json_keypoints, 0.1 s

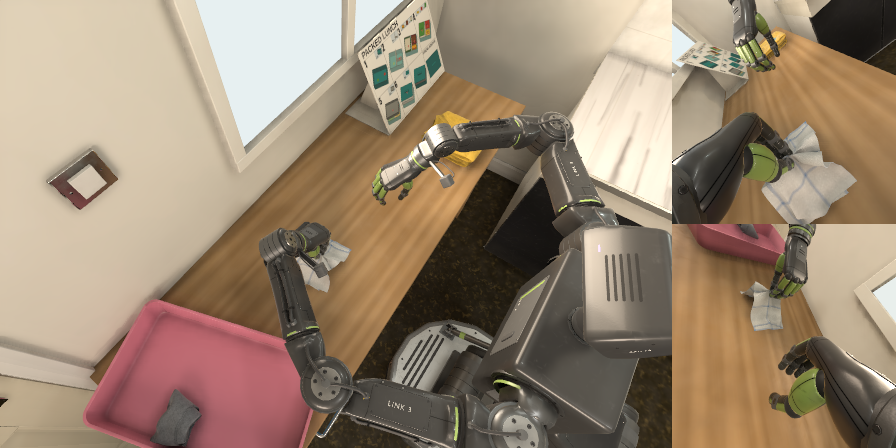R 498 -166 110, 0 0 -100, 64 77 0, 37, tips 15 21 125, 21 72 126, 4 72 126, -12 74 121, -28 75 109. L 568 79 78, -2 -2 -100, 0 100 -2, 0, tips 14 -37 125, 18 -52 126, 4 -49 126, -13 -47 122, -27 -49 109. Base. Camera 275 387 980, 30 -39 -87, -80 -60 -1
{"right": {"points": [497.8, -166.1, 230.3, 480.1, -187.8, 110.2, 516.4, -144.3, 110.3], "thumb": [15.1, 20.6, 124.6], "index": [20.9, 72.2, 125.7], "middle": [3.8, 72.2, 125.5], "ring": [-12.5, 73.5, 121.5], "little": [-27.8, 75.3, 109.5]}, "left": {"points": [570.2, 81.4, 198.1, 568.3, 89.5, 78.0, 568.3, 69.5, 78.3], "thumb": [14.1, -37.4, 124.8], "index": [18.5, -51.9, 125.6], "middle": [4.4, -49.2, 125.6], "ring": [-12.7, -47.3, 121.6], "little": [-27.4, -49.1, 109.3]}, "base": [0.0, 0.0, 0.000]}

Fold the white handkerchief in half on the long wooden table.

{"right": {"points": [497.6, -165.7, 231.1, 480.0, -187.5, 111.0, 516.6, -143.8, 111.2], "thumb": [14.7, 21.0, 124.7], "index": [20.9, 72.1, 125.7], "middle": [3.8, 72.2, 125.6], "ring": [-12.4, 73.6, 122.0], "little": [-27.2, 75.2, 108.7]}, "left": {"points": [569.7, 102.0, 226.1, 568.5, 109.5, 106.0, 568.4, 89.5, 106.4], "thumb": [18.8, -68.6, 110.3], "index": [19.6, -35.0, 118.2], "middle": [5.0, -40.4, 120.8], "ring": [-12.7, -47.5, 121.6], "little": [-27.3, -49.0, 109.3]}, "base": [-0.2, 0.2, 0.000]}
